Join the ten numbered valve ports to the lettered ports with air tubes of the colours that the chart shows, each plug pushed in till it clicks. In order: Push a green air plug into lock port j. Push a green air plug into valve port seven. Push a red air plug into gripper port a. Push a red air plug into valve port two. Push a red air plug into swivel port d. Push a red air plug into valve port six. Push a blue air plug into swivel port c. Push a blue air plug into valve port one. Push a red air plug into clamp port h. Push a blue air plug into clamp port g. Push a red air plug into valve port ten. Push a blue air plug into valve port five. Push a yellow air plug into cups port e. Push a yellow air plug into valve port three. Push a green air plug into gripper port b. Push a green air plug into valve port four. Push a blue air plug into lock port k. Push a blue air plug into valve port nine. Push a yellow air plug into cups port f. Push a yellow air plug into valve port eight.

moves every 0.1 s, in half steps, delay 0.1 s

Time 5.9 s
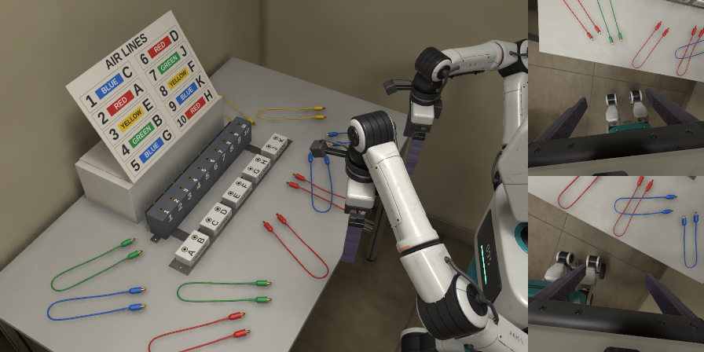C546 R591735492500600500519500598128e656686525 L542713411500600500519500598128e569680350

hold
R500494500 L500494500
R500480500e500482500 L500480500e500482500
R500464500e500464500 L500464500e500464500
R500456500e500456500 L500456500e500456500
R500456500e500458500 L500456500e502458501
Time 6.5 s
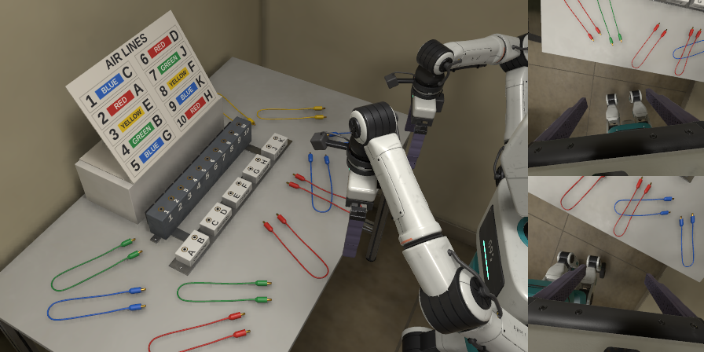C546 R591729491500600500519500598128e656682525 L542707411500600500519500598128e569675350

R500462500e500460500 L500462500e498460499
R500476500e501470503 L500476500e496470495
hold
hold
hold
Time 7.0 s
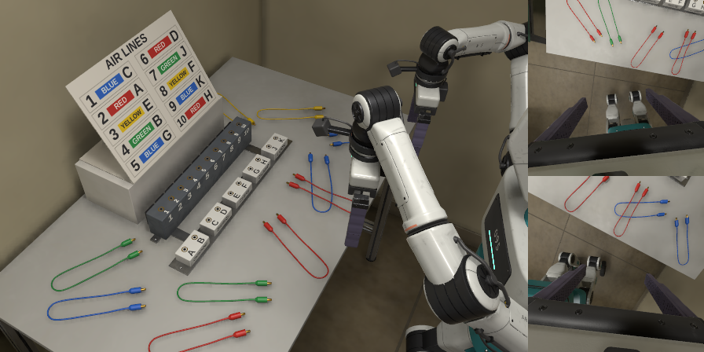C546 R591722491500600500519500598128e656673525 L542700411500600500519500598128e569667349

hold
hold
R500500500 B500500497
B501500488
B503500475
R502500501 L501500503 B504500460
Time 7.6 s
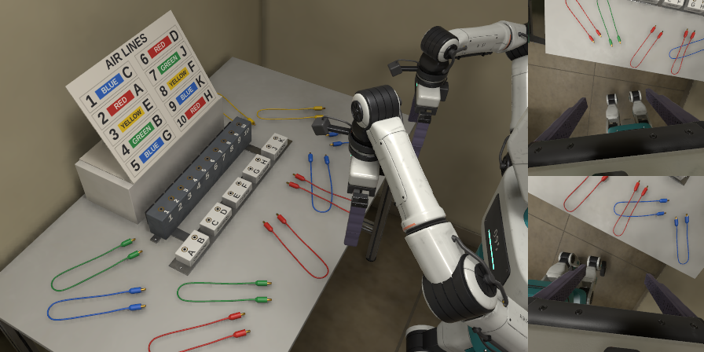C546 R592722492500600500520500598128e658673525 L542700412500600500520500598128e568667351

B505500448
R503500502 B507500439
L502500501 B508499432
B508499428
B507499427
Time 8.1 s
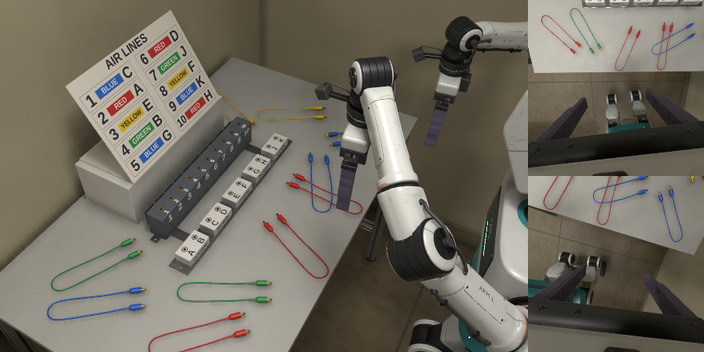C546 R610722503500600500540500592128e680674522 L544700435500600500539500592128e557667370

B507500429
B507500434
B506500442
B505500453
B503500465
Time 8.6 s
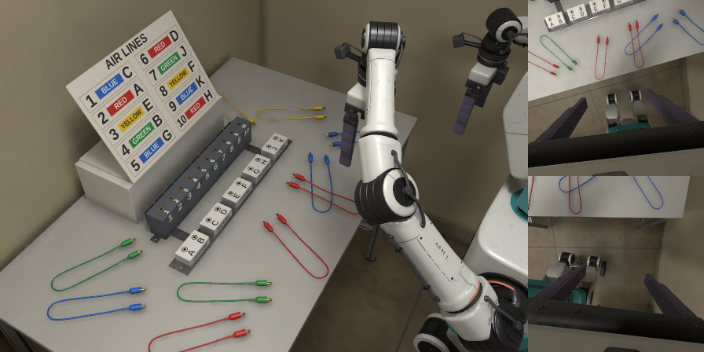C546 R634722512499600500562501579128e707674512 L553700463500600500562500579128e549667396

R498500499 B502500478
L498500499 B502500492
R497500501 L497500498 B509500504
B521500513
B534500519
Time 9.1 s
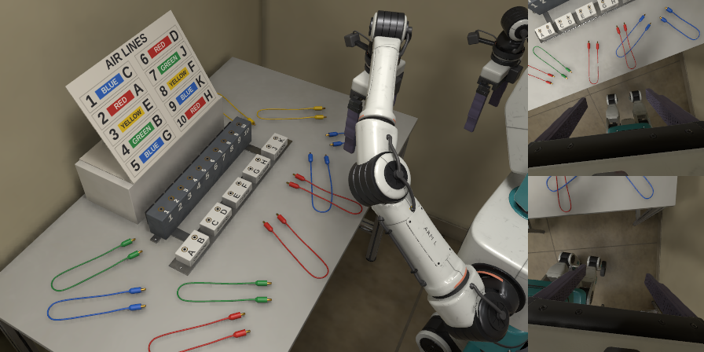C546 R640722514499600500567500574128e712674509 L556700470500600500567500574128e547667404

B546501525
B555501530
R496500499 B559502533
B560502534
B559502533
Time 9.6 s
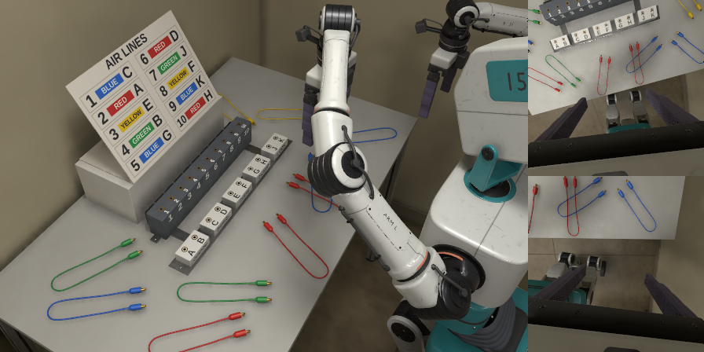C546 R609722529500600500559500581128e682673532 L530700478500600500559500581128e528667410

B554501530
B545501525
B533501519
R506498499 B520501511
hold
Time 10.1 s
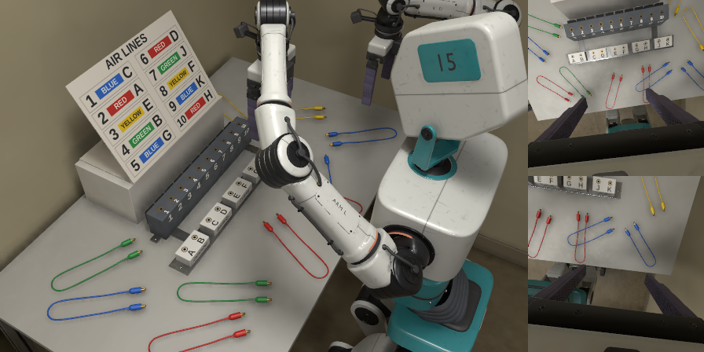C546 R574722542500600500551500586128e647673552 L501700482500600500550500586128e507667415

hold
hold
hold
hold
hold
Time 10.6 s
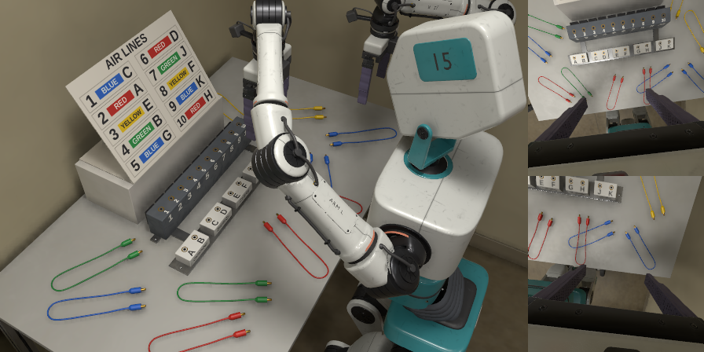C546 R573722542500600500550500587128e645673553 L500700482500600500550500587128e505667416

R501500498
hold
hold
hold
L500522483501498496460e488500472
L498548464500494490460e477500441
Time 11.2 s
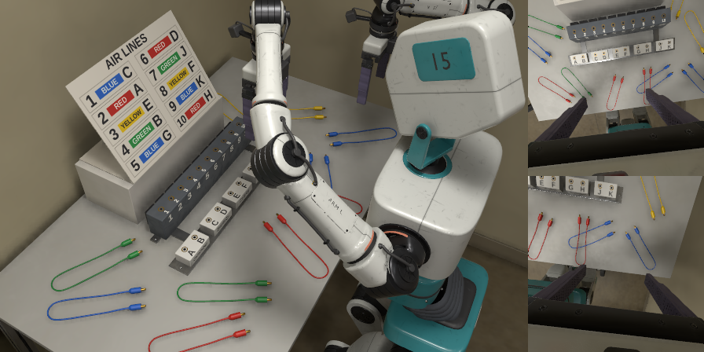C546 R573722542500600500550500587128e645673553 L500701482500600500550500587128e505667416

L494568445500490483460e465510423
L493580435500486476500e455530416
L494590431498484472460
L495592429496484471460
L495592429495482468460
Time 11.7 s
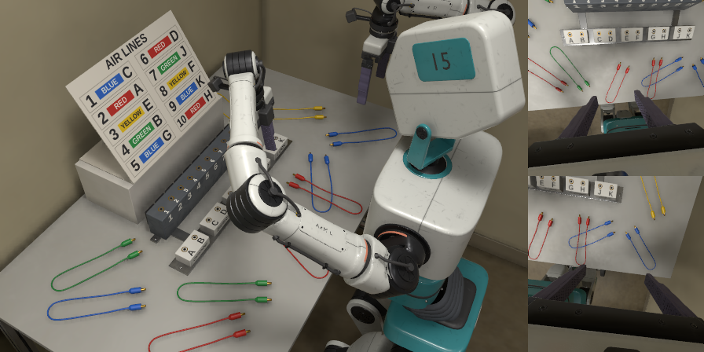C546 R573722542500600500550500587128e645674553 L498722466520598500538492592069e495673396

L496592427494482467477e469564428
L494592428492482466500e477562434
L495590429491482467500
L494590431491482467500
L495590429490484469500
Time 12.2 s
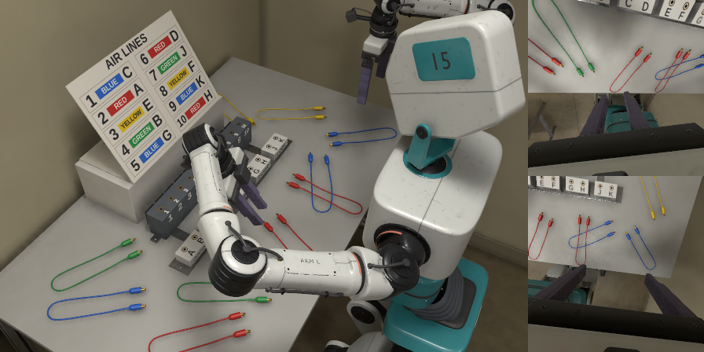C546 R573722542500600500550500587128e645673553 L497747446549587500518489598036e487691376

L494590428489486470500
L494588431489488470500e499550470
L495588433489488473500
L493584435489490478500
L495572443492492483500
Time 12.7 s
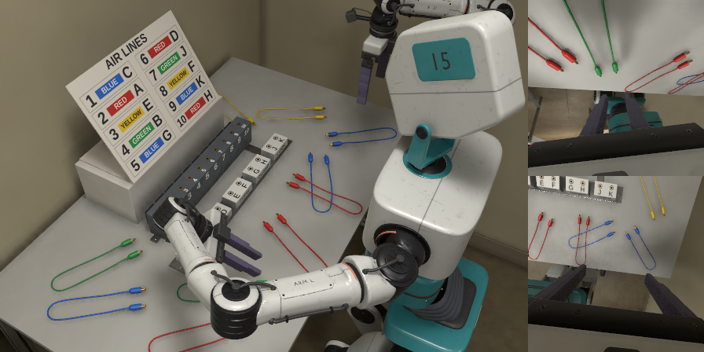C546 R573722542500600500550500587128e645674553 L495772427571570500503496600036e486707365

L495554458493496488500
L497528476496498495500
L500508493
hold
hold
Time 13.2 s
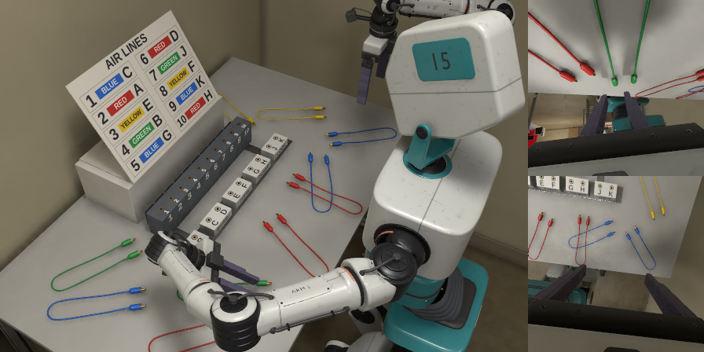C546 R573722542500600500550500587128e645673553 L494781419577564500500500600036e486715362

L508518503500500500487
L517536504
L517546504500502500500
L514546505e496510509
L508538503
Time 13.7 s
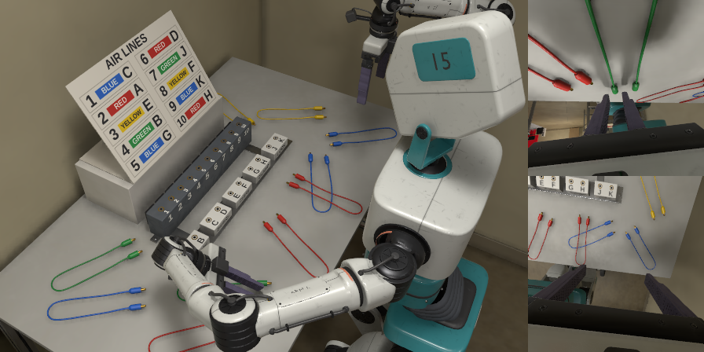C546 R573722542500600500550500587128e645673553 L497789420577564499501500600023e486717363

L503526499
L500514500
hold
L500508500499500502477
hold
hold
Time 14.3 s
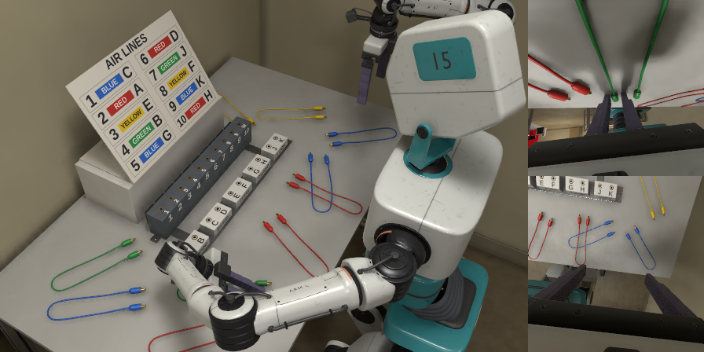C546 R573722542500600500550500587128e645673553 L498793420577564499501500600023e485719365

hold
hold
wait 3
L503478499502500501500
L507450507505500503500
L525434539510502510500
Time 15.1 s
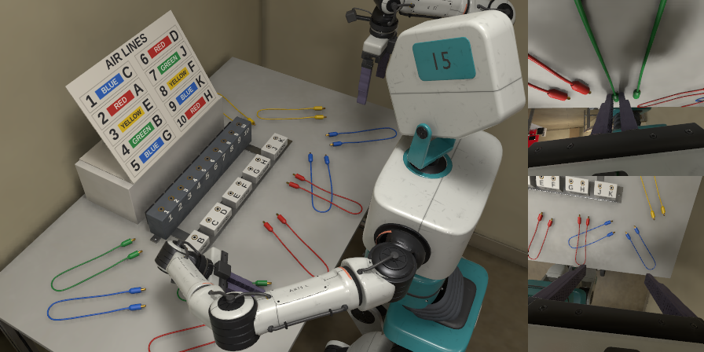C546 R573722542500600500550500587128e645673553 L498792420577564499501500600013e485718364

L543442568515504513500
L556464589521506515500e497476512
L563486599525506517500e492480526
L565496603525506520500
L566496606524506521500
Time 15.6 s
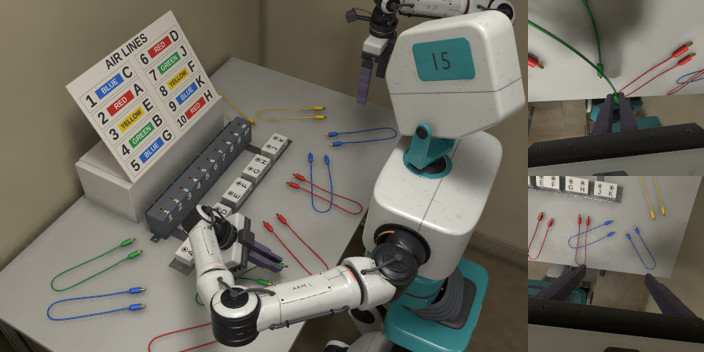C546 R573722542500600500550500587128e645673553 L510780439568573507507485599013e485711364

L566496606526508522500
L566498606526508525500e488480564
L566498606528510526500e491468574
L566496606527510528500
L566498606526510530500
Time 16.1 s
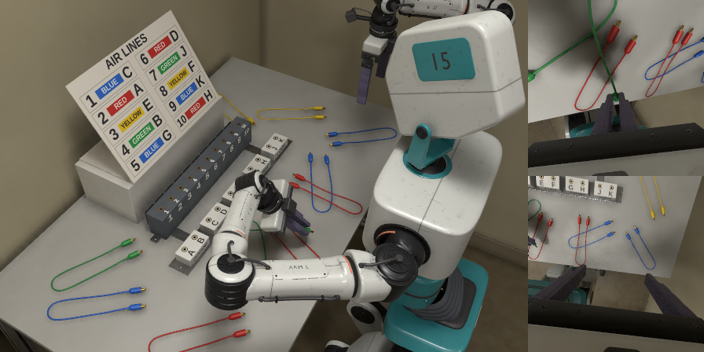C546 R573722542500600500550500587128e645673553 L529779467551584520521465592013e482706381

L566496606525512531500
L566496606524514533500
L565496607524514533500e547440629
L563496606522514535500
L560496607520514535500
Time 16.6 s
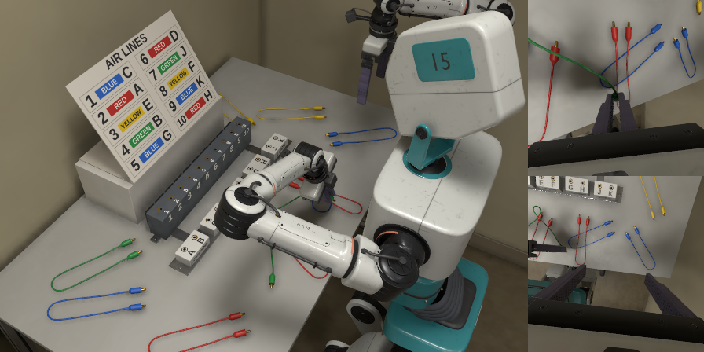C546 R573722542500600500550500587128e645673553 L547778495529590534543456579013e488693413

L543492611517512536500
L513486613517512536500
L465478602516514537500
L423472585514514536500e530486523
L401470571511512534500e516488508
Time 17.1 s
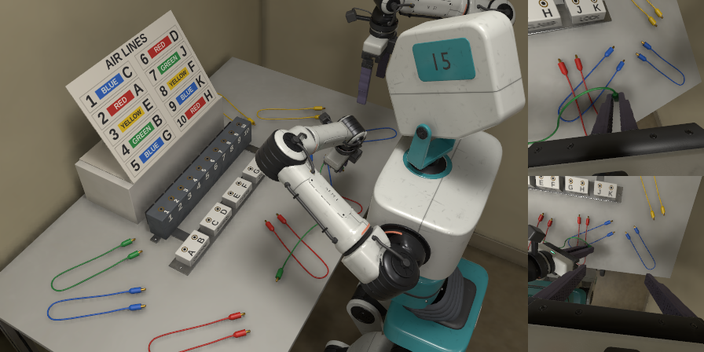C546 R573722543500600500550500587128e645673553 L553775523504589545566464566013e508685439

L392470562510510536500
L392472559508510534500
L392474559506510533500
L392482559505508532500
L395492559504508529500
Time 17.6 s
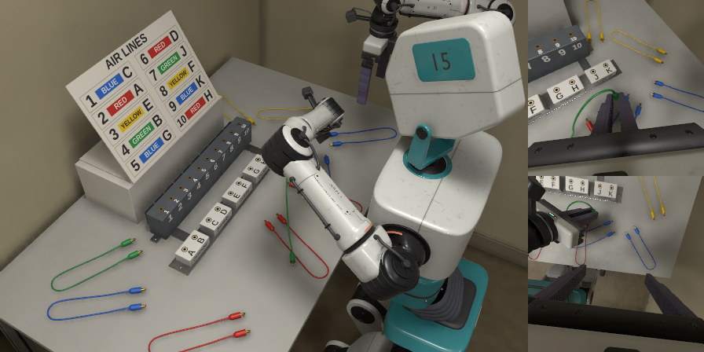C546 R573722542500600500550500587128e645674553 L525768541482583553582483555013e510685441

L409518552504506527500
L428546538503504521500e499554526
L461556522501504513500e493554517
L486552507501502506500e490546510
L497532501e494528505
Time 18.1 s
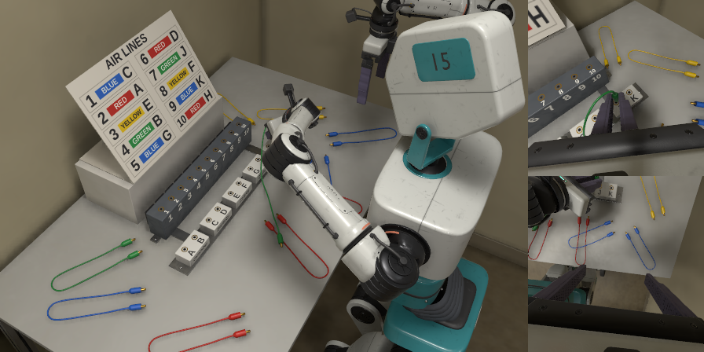C546 R573722543500600500550500587128e645674553 L504774553468577555587500550013e510696447

hold
hold
hold
L500508500
L499518502500498500500e496518499
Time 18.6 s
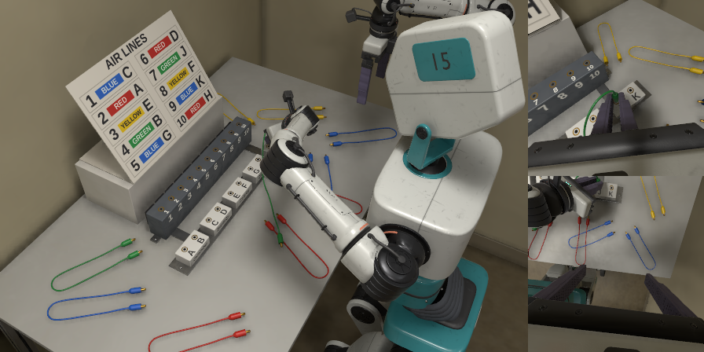C546 R573722542500600500550500587128e645674553 L504778553468576556587500550013e509700447

L499520502e493526500
L500516500e494522501
Le496514499
hold
hold
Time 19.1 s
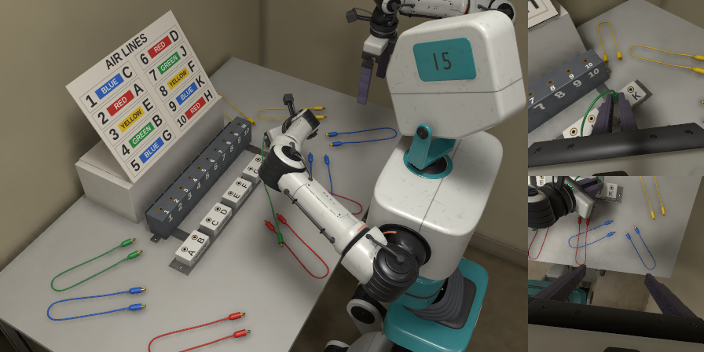C546 R573722542500600500550500587128e645673553 L504781553467576556586500551013e508704447

hold
L501502496
L502492494
hold
L501496498
L500504500
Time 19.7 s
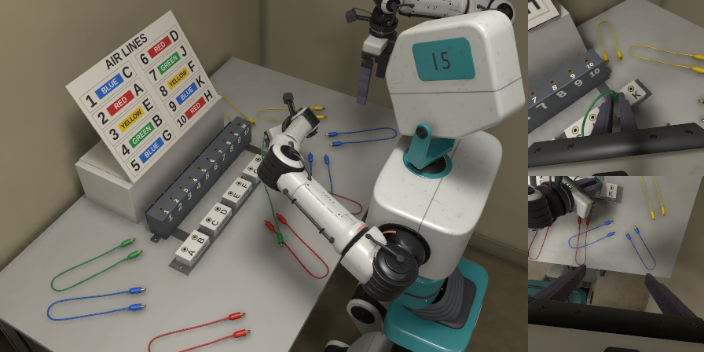C546 R573722542500600500550500587128e645673553 L504780552467577555586500551013e507703447

L500508500
L502510501
L502512501
hold
hold
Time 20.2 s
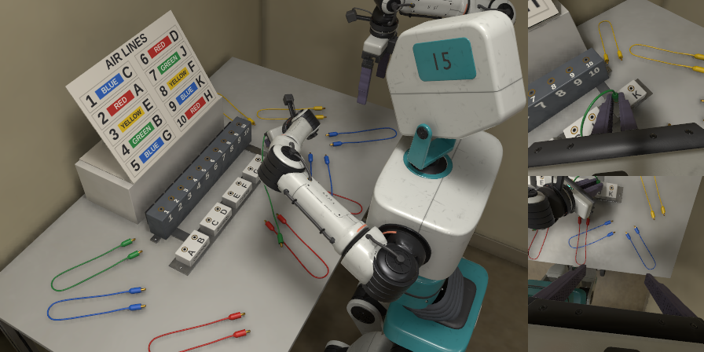C546 R573722542500600500550500587128e645673553 L504781552466576556586500551013e508704447

hold
L499502504
L496492509
hold
L498498503
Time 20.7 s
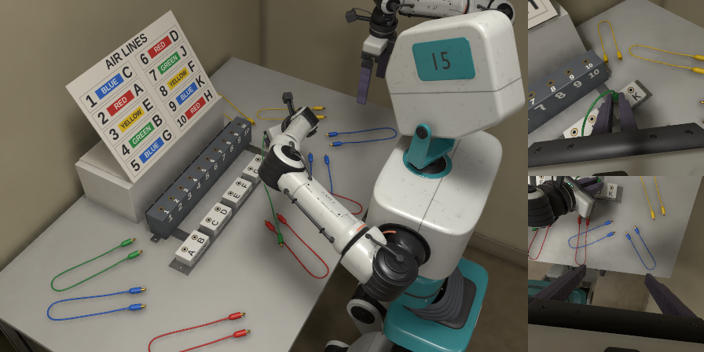C546 R573722543500600500550500587128e645673553 L503780554467577555586500551013e508704447

L498502499
L498506499
L500510500
L500512500
L500512500
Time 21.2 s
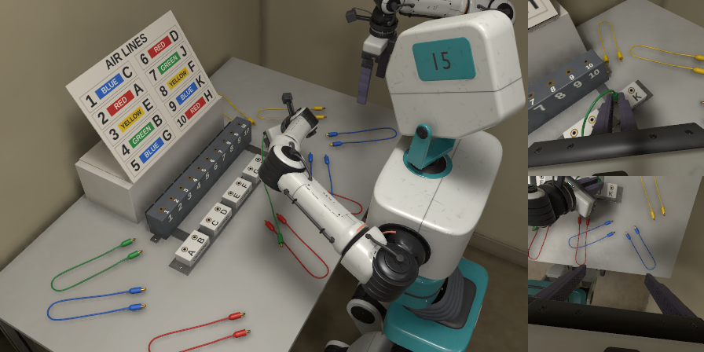C546 R573722542500600500550500587128e645673553 L503781554467576556586500551013e508704447

hold
hold
L501502498
L502492497
hold
L498496499
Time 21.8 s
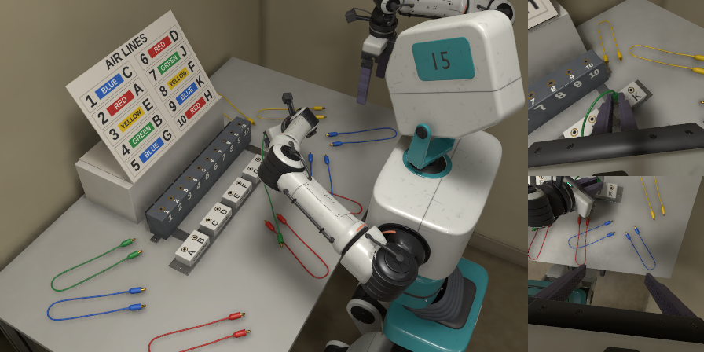C546 R573722543500600500550500587128e645673553 L503780553467576555586500551013e508704447

L498504499
L500508500
L500510500
L500512500
hold
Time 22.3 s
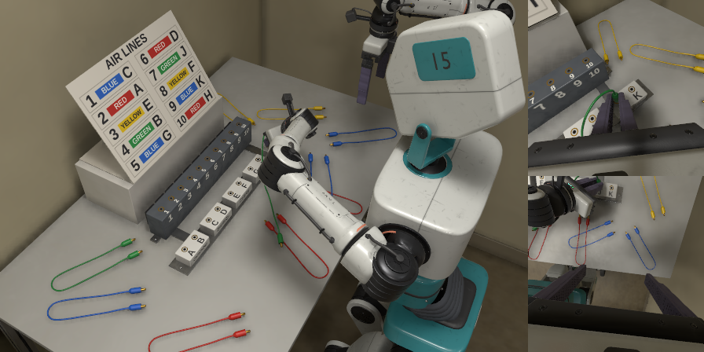C546 R573722542500600500550500587128e645673553 L503781553467576555586500551013e508704447

hold
hold
L502516501
L502526501
L502530501
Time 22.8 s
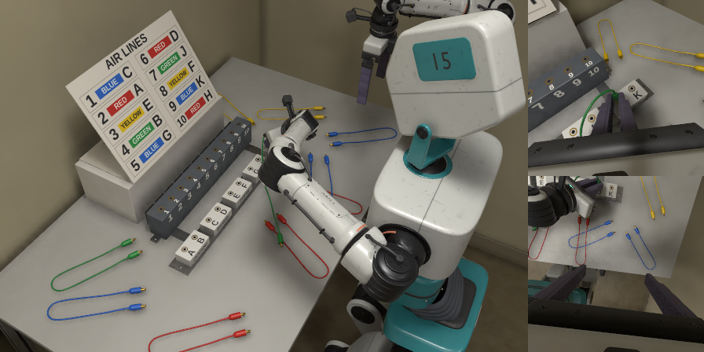C546 R573722542500600500550500587128e645673553 L503783553467576556586500551013e508705447

L502534501
hold
L500524500
L500510500
L502496501
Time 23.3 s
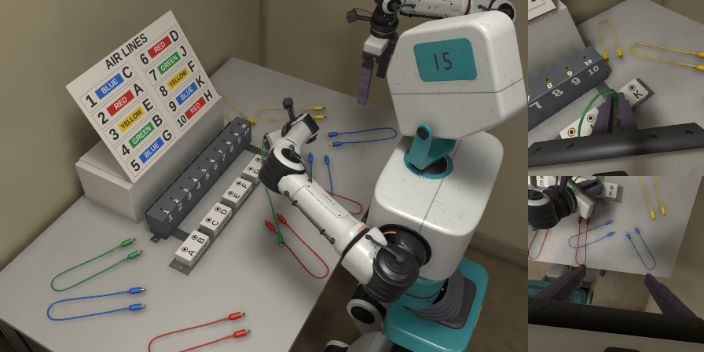C546 R573722542500600500550500587128e645673553 L503784553466575557586500551013e508706448

L502492501
hold
hold
hold
L500500500500500500500
hold
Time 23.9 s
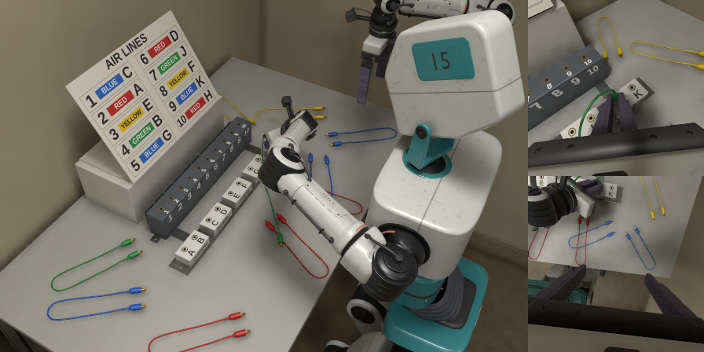C546 R573722543500600500550500587128e645673553 L503784553467577555586500551013e508706448

hold
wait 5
L500500500500500500515
hold
hold
hold
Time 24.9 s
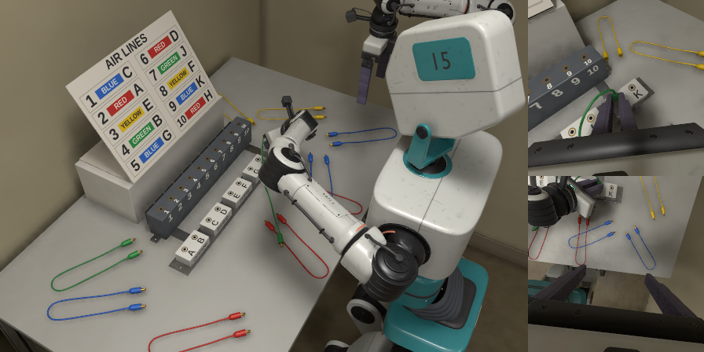C546 R573722542500600500550500587128e645673553 L503784553467577555586501551013e508706448

hold
hold
hold
L507482490
L515454474503500499500
L524430454500500500500
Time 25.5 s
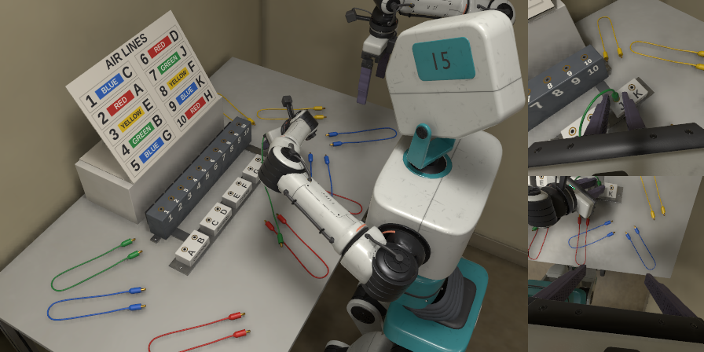C546 R573722543500600500550500587128e645673553 L504782552467577555586501551028e508704447

L534418436494502498500
L534440414478502493500
L533478392457502485509
L525510382441504479500
L512524380434506477500
